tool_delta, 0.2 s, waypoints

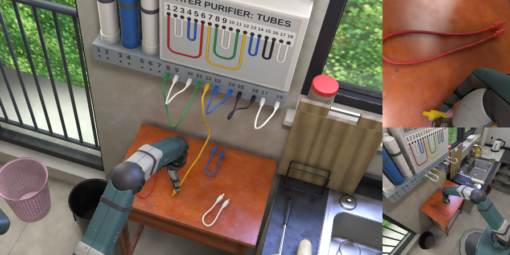R 13 1624 1016, 19 82 -54, -22 58 79, 1, tips 15 35 124, 16 59 126, 6 44 71. Base. Camera 1649, 3 78 63, 100 -4 0

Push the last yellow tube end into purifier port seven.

R500495493500497496499t502518494i503483494m500500496 B500500500
